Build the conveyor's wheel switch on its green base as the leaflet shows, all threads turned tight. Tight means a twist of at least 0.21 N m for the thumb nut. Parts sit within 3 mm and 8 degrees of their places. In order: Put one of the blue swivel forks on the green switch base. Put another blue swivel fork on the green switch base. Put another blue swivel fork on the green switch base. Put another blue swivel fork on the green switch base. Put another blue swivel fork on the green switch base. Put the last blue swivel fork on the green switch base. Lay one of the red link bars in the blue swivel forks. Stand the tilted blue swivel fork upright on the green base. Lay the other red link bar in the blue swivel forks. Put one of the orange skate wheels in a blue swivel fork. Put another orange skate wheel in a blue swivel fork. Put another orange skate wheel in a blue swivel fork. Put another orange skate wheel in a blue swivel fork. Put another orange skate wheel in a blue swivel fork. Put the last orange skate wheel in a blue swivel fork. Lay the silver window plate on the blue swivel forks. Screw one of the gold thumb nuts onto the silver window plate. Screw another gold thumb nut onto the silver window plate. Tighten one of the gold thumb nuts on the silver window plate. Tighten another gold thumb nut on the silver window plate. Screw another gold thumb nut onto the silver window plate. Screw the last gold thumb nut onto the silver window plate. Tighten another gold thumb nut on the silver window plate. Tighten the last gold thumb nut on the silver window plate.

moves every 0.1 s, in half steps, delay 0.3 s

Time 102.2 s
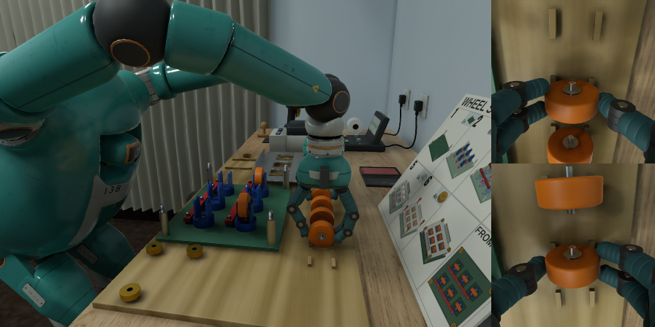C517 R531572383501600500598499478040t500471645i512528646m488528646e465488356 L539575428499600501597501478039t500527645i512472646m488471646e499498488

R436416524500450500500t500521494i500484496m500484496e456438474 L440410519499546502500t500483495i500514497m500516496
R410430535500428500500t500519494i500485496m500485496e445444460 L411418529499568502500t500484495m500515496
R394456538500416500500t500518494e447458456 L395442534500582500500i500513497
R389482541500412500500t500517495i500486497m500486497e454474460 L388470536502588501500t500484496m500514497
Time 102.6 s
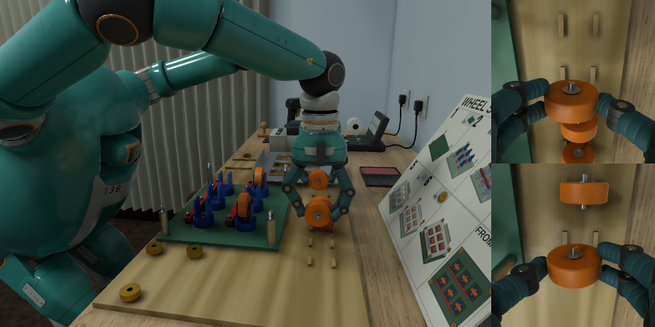C517 R525558385501600501600499492039t500472645i512529646m488529646e459478353 L535560429500600500594500466039t500528645i512472646m488471646e497487494

R386496542500410500500i500487497m500487497e460484467 L386490538502590501500t500485496i500512497e487478561
R386500542499410502500t500516495e467488471 L386498538501590503500m500513497e487484555
R388500543499412502500e478506470 L386502538501590503500t500485496i500511498e490492547
R396502539499416502500i500488497e487514475 L391508535499586502500t500486496m500512497e493498537
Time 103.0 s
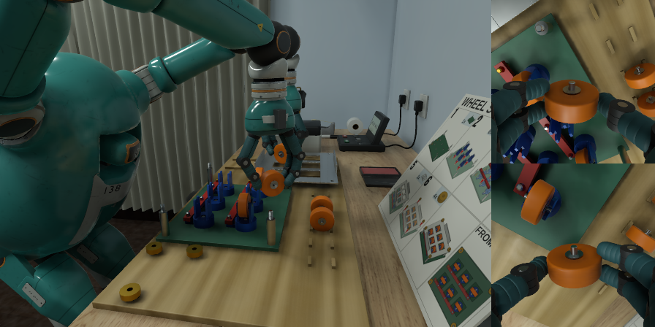C517 R502550394502600501585498553040t500472645i512529646m488529646e448470344 L512549436500600501556500417039t500528645i512472646m488471646e493478510

R420512529499434502500t500515496m500488497 L412520527499570502500e497504524
R445520521499456502500 L437530520501550503500
R472520510501478503500 L467532511501528503500i500510498m500511498
R491514503 L489524503
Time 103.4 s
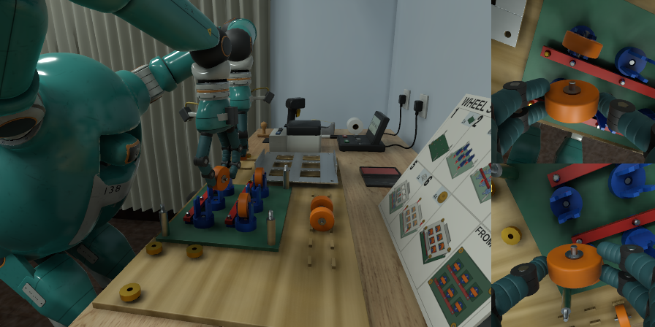C517 R481550401502600500542499591040t500472645i512529646m488529646e445471339 L490549444500600500502500400039t500528645i512472646m488471647e492477517

L498514499t500487497
hold
Lt500488497i500509498
Lm500510498
